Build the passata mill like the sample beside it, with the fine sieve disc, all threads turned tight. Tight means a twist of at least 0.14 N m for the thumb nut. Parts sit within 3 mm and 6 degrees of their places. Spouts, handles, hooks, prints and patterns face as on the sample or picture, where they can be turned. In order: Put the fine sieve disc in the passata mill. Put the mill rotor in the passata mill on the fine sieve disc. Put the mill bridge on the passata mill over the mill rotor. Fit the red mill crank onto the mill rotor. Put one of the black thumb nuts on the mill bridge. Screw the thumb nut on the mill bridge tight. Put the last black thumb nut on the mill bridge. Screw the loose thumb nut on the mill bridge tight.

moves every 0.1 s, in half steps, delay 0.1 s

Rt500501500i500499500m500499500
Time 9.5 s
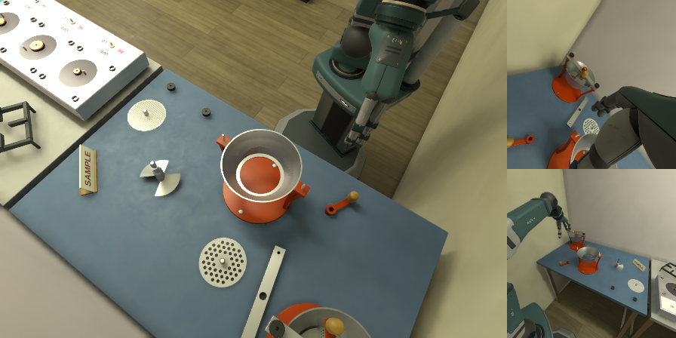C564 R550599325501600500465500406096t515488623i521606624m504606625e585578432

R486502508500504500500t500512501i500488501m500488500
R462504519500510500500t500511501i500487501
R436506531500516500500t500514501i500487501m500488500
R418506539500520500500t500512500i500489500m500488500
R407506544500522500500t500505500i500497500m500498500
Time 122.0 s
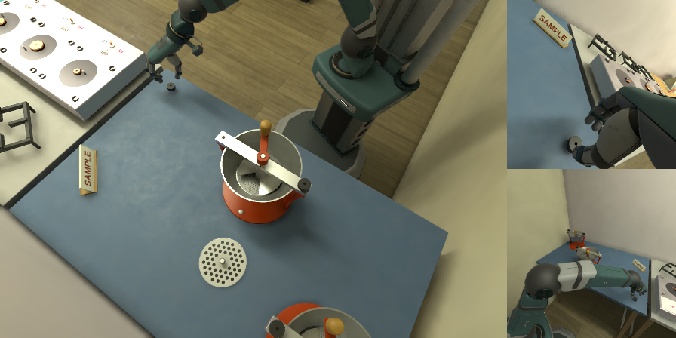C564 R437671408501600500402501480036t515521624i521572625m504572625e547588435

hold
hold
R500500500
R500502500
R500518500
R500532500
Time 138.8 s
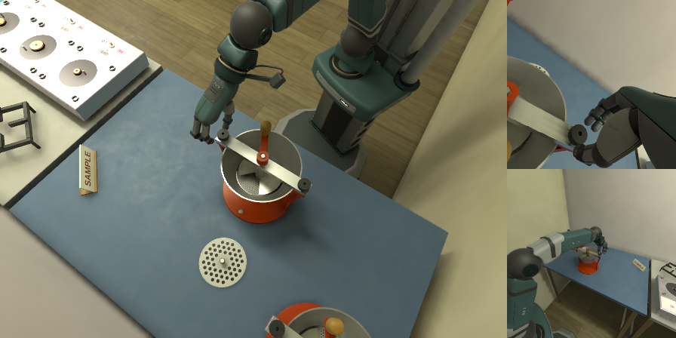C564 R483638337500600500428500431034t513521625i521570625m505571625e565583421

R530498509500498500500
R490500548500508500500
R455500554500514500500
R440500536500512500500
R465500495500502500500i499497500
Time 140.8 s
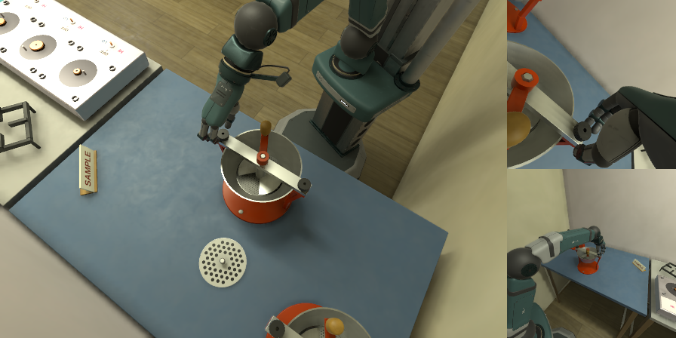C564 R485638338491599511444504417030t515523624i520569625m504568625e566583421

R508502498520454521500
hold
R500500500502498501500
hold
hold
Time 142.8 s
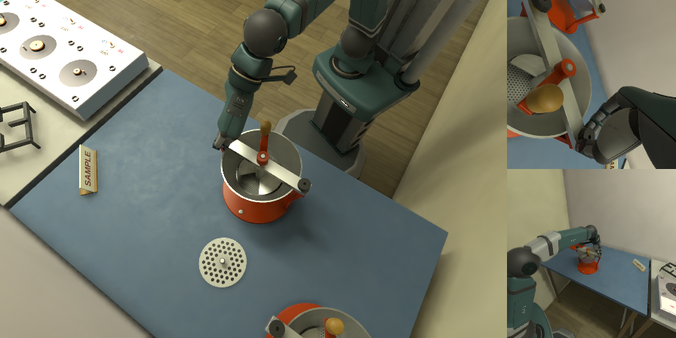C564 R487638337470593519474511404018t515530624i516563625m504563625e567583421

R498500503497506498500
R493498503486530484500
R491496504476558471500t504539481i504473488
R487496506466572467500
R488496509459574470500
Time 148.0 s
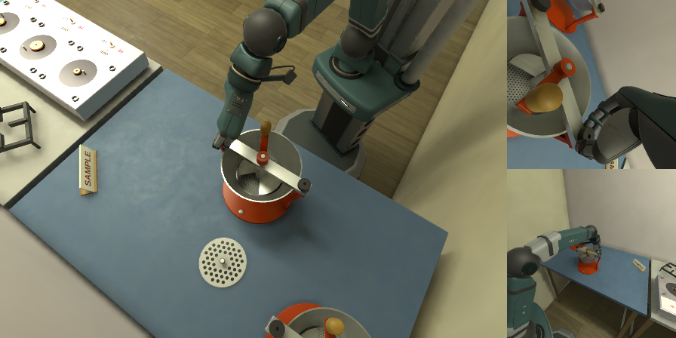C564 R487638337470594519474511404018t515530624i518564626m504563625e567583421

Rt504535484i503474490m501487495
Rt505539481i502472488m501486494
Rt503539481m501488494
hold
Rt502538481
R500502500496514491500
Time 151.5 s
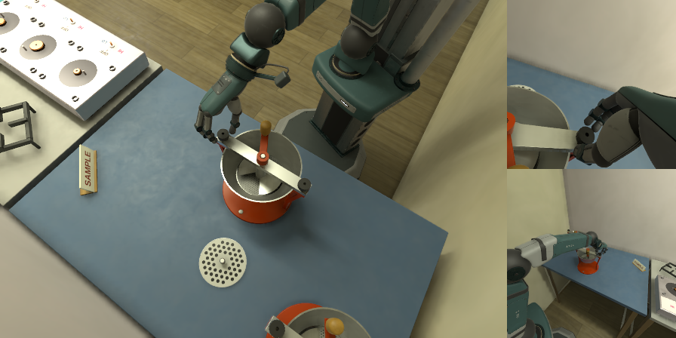C564 R486638338504598479413493450032t515523625i521571626m504571626e570581427

R506502490555420529500
R510502492554408538500
R513504494545410542500
R509502496527440528500
R503500499
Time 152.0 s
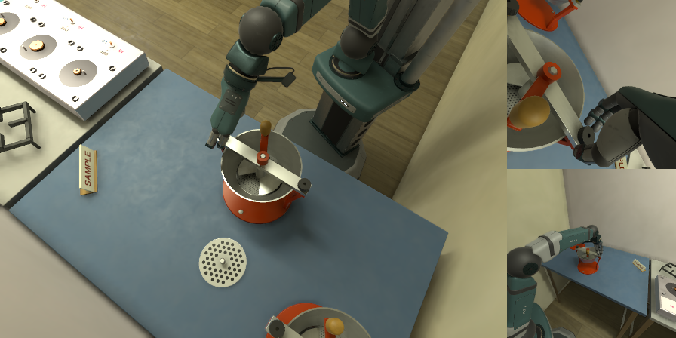C564 R486638337476596517465508407032t515523625i521571626m504571626e567583421

hold
hold
Rt501506500i500494500m500494500
hold
Ri500494500m500494500
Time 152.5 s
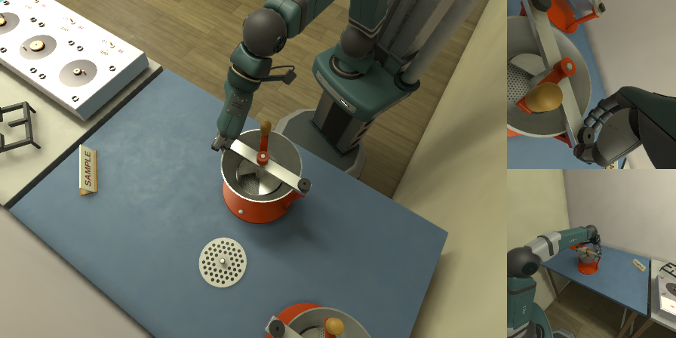C564 R487638337470593519474511404027t515526625i521568626m504568626e567583420

Rt500501500i500494500m500494500
Ri500498500m500494500
Rt500502499i500497499m500499499
Rt501517495i499488496m501496497
Rt503532488i499479492m501491495
Rt505541481i498471488m501486494
Ri499471487
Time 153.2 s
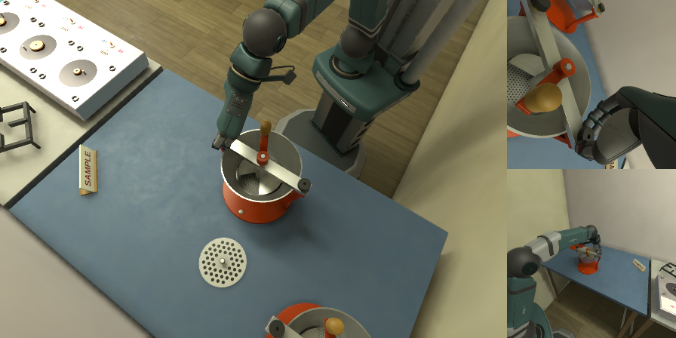C564 R487638337470594519474511404020t515529624i521565626m504563625e567583420

Ri498470487
hold
Rt503539481
hold
R500500500499504497500
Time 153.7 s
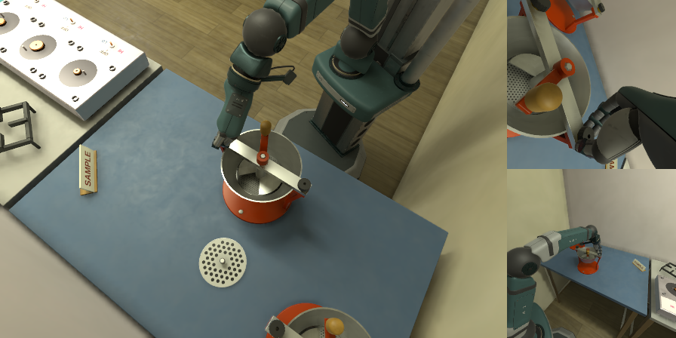C564 R487638337470594519474511404018t516530624i518564626m504561625e567583421

R494498501488530485500
R492498502476558471500
R490496505466572467500
R489498507461574469500i501474488
R489498510456570476500
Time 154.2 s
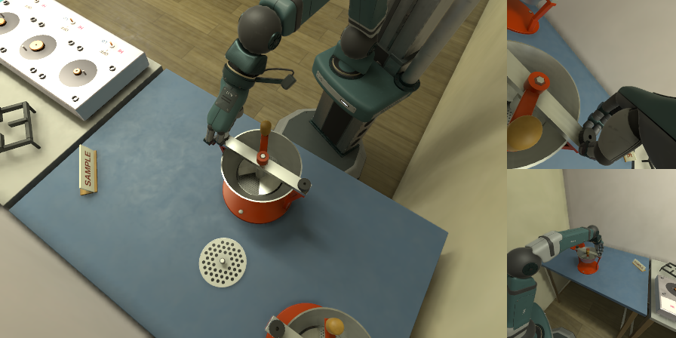C564 R487638337494600507439502421017t508530624i519561625m504563625e566583421

R490498513453564481500t515539481i500477489m501485493
R492498516452558487500t519539482m501484493
R492500516452548490500
R495500509470528496500t522536483i494481490m500482492
R495500504487512499500
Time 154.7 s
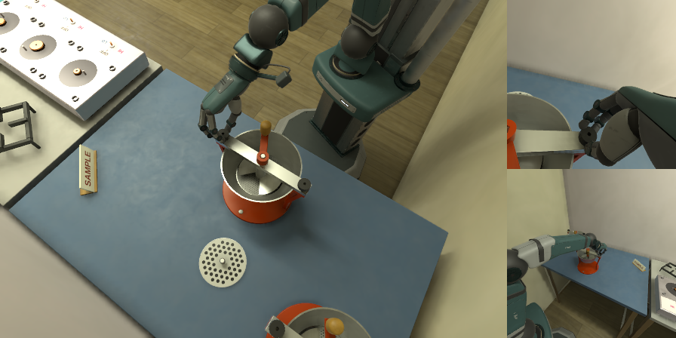C564 R486637337503594467408490462011t502535621i527557624m505565626e572580428

Rt524534483i495483492m500480491
Rt526536482
R492506505503500499500t516529489i497487494m502485494
R494504499t500511497i494498499m500496499
Rt491499499i494504501m499503501
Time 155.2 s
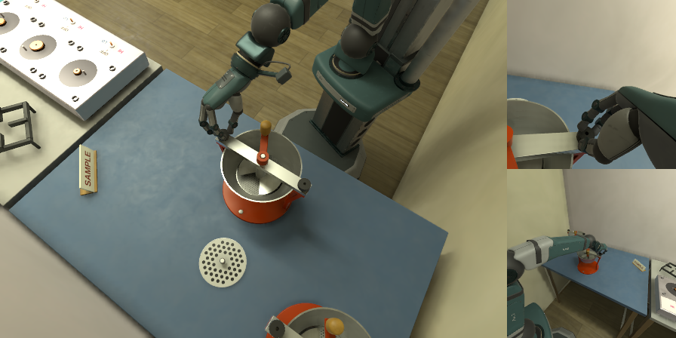C564 R487637338503593464407489464011t513533623i526554623m503565626e574579430

Rt493497499i498505501m500503500
Rt496496499i499508501m500505499
Rt503491500i499517502m501507499
Rt508491501i498520502m501503499
Rt508495501i498520502m501500499
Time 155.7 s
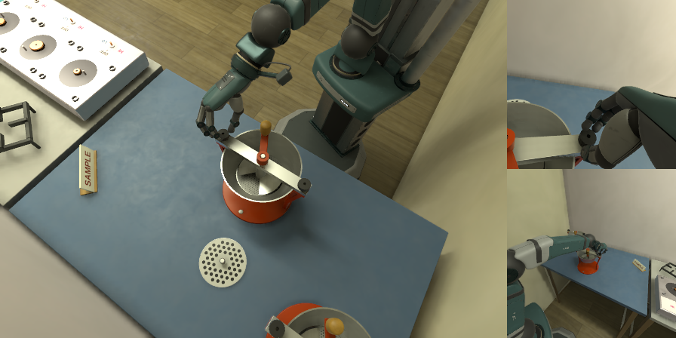C564 R486637338503593464407489464027t507526623i523564624m503573626e574579430

Rt506499501i498508501m501498500
Rt503501501i500498501m501498500
Ri500494501
Rt501501500i500495500
hold
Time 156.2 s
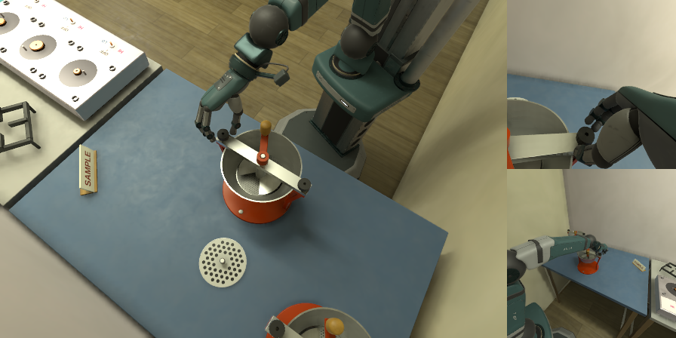C564 R486638338503593465407490464033t514523624i521572626m504571626e573579430

R500500500502498501500
R499500497512488503500
R500500496523478505500
R500500493527474505500
R501500494532468505500
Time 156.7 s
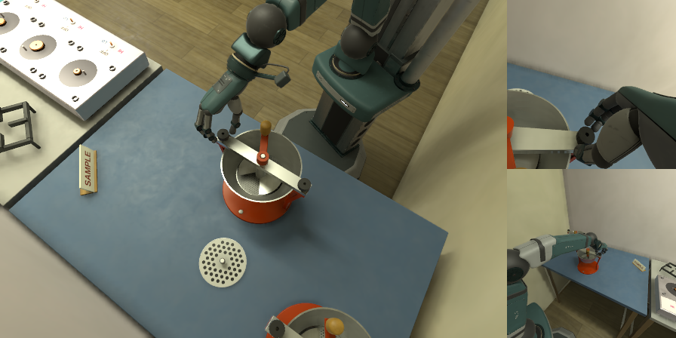C564 R486638338504597475412492454032t515524624i521571626m504571626e572580428

R504500490541452513500
R506500490547432522500
R508502491548422529500
R508502495541424532500
R507500497524450522500
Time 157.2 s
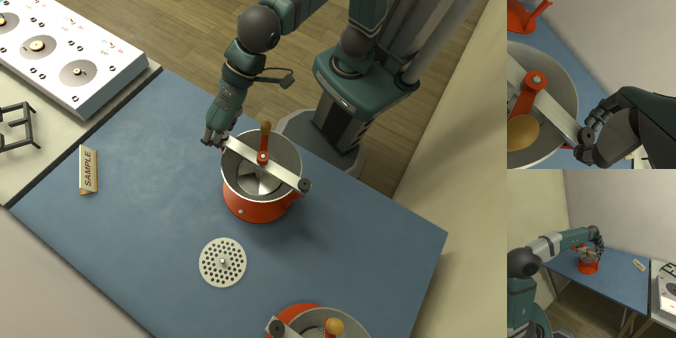C564 R486638337488598512449505414032t515524624i521571626m504571626e566583421

R503500499509480508500
hold
hold
Rt501504500i500494500m500494500
hold
R500500500i500494500m500494500
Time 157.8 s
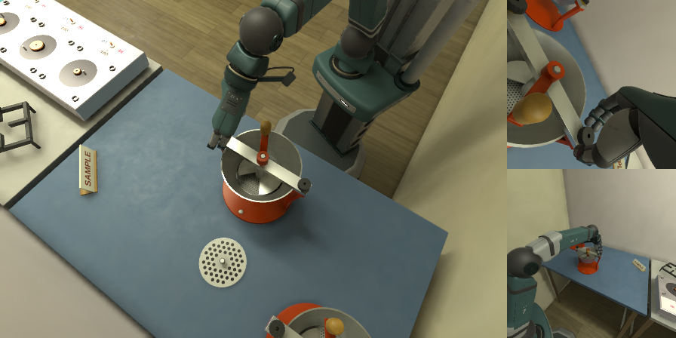C564 R486638337479596517462508408030t515524624i521570626m504569626e566583420

Rt500503500i500494500m500494500
Rt500503500i500499500m500494500
Rt500500499i500498499m500499499
Rt501512497i500490497m500496498
Rt502524492i499482494m500492496
Ri499484494
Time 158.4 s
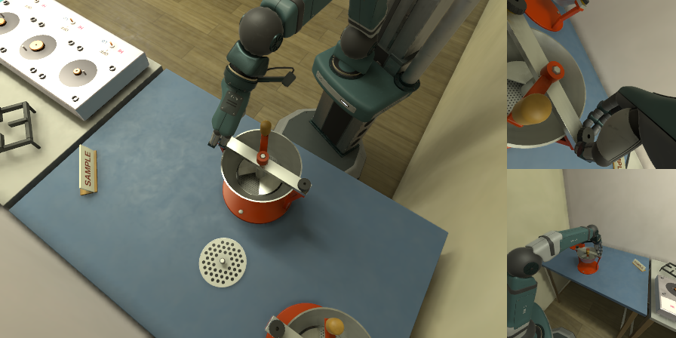C564 R486638337479596517462508408020t515528624i521563625m504563625e566584420

Rt502524492i499482494m501492497
Rm501491497
Rt502525491i500481493m501491496
R499500502499504497500
R496498502488524488500t503527490i499480492m500490496
R495498504478546479500t503530488i499478491m500490495
R494498506472554476500t504532486i499477490m500489495
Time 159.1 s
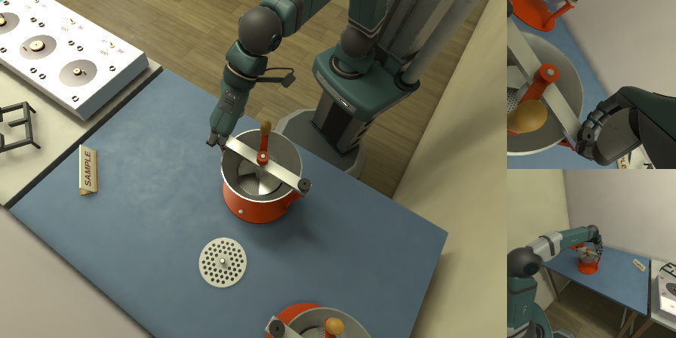C564 R486638337486598514452505413018t514529624i521562625m504562625e566583420

R493498507470554479500t507533486i499479491m501488495
R493498507468548483500
R496498507471544487500t510532487
R496498507482528491500t513532487m501486494
hold
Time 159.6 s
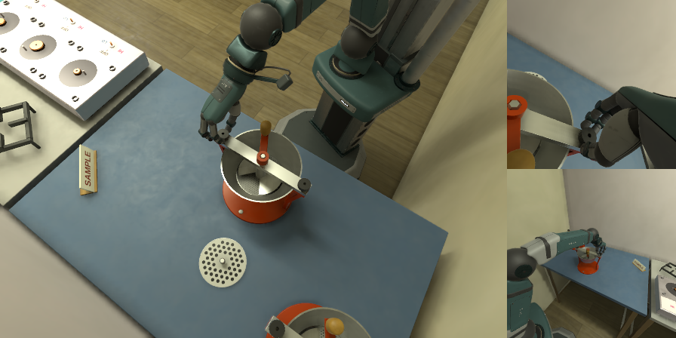C564 R486638337504599489420497441016t507531623i524560625m504564626e568582424

Rt516531487m500485493
hold
Rt517532486i496480491
R492500505
R490498508499502502500
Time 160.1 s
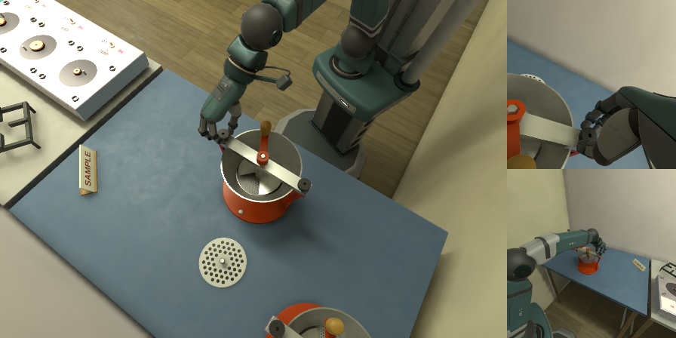C564 R486638337504599488419497442015t515531623i523559625m503563625e569582425

R489498510t509531486m502486494
R489498514500502500500t500526489m502485494
R490496517t492517492i498484492m502489496
R494496517t491508496
Rt490509496
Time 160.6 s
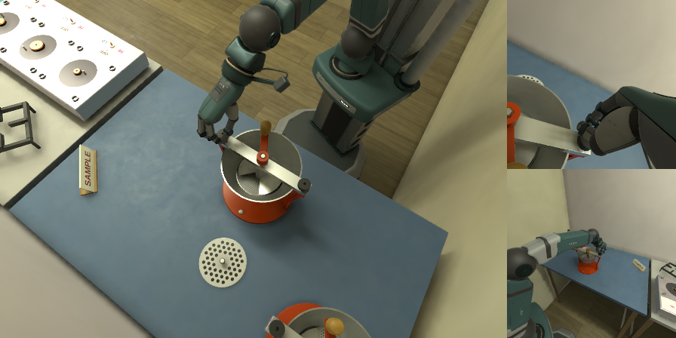C564 R485638336504599488418496443000t529550617i522556624m504558624e568582424

Rt490512495i498481492m500488496
Rt493512495m500489496
Rt492503499i500488495m500495497
Rt491481507i504500499m500507500
R509498508t489469510i504512501m500513503
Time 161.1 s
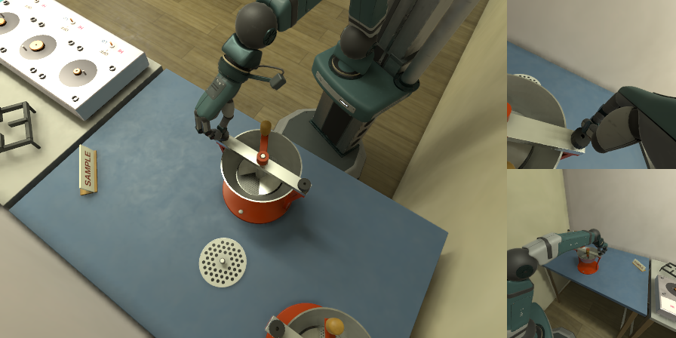C564 R483638338504599487417496444000t527556614i518558625m504552621e568582424

R508500502t488467510i501513501m500517504
R508506502t487463509i501510501
Rt489464506i501504500
Rt490464505m500502500
Rt491464504
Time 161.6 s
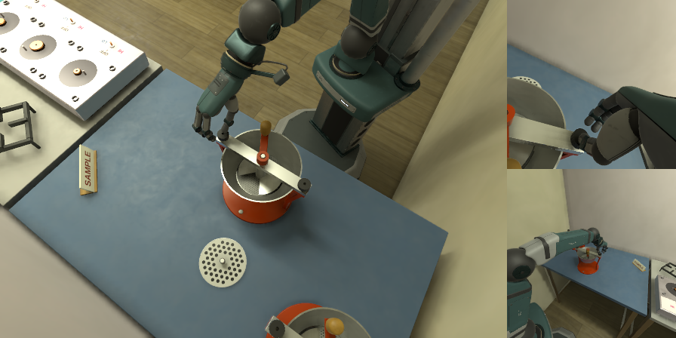C564 R484635338503599487418495444019t516536620i521570625m504570626e569581425

R501520503t493466503
R497508501t500494501
R499500502500500500500t505514500
Rt506518500
R500500500t504513499
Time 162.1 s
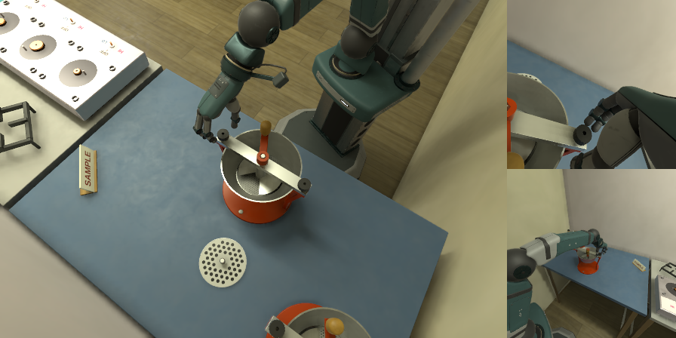C564 R485638338504599488418496444041t512514625i521570625m504570625e568582425

hold
hold
Rt500501500
R500484500t500487500i500513500m500513500
R500456500t500484500i500517500m500516500
R509430508506494499500
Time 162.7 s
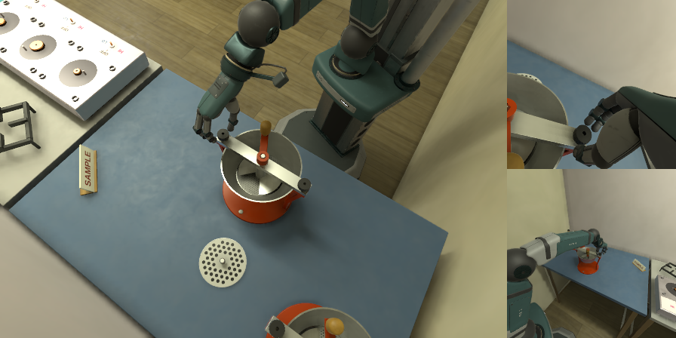C564 R485637338504599488418496443037t515521624i521573625m504573626e569581425

R522416521517486496500
R533414530525480494500
R536426534528478493500m500501500
R528450527520482494500
R515476514511490497500
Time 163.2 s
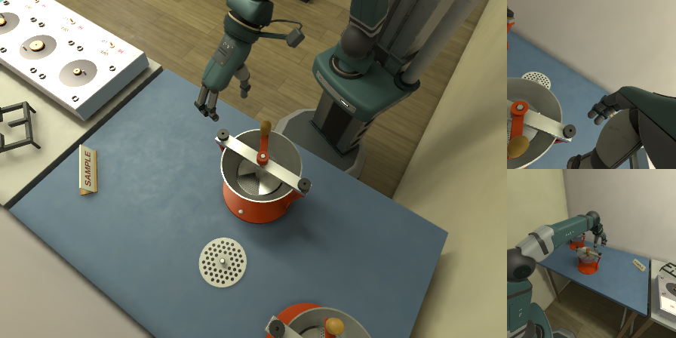C564 R491617345508600503425508434065t515507624i521587625m504586625e568582425

hold
hold
hold
hold
hold
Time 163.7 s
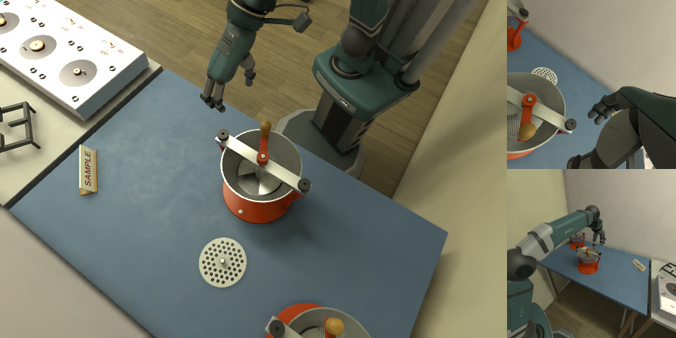C564 R493614346508599508429512431065t515507624i521587625m504587625e568582424

hold
hold
hold
hold
hold
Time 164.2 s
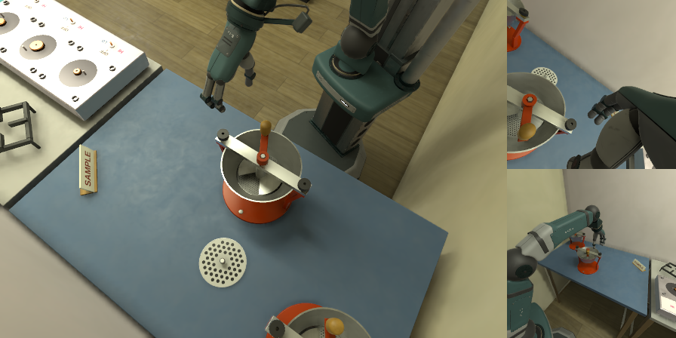C564 R493614346509599508428512431065t515507624i521587625m504587625e568582424

done
